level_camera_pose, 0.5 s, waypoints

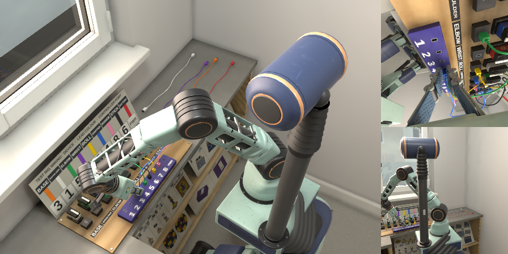R -176 1128 741, 30 85 43, -87 6 49, 11. Base. Camera 1187, 0 74 67, 100 0 0
R456782435530585543413506549011 B500500500

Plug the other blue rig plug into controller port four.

R456784436529586542413506549000
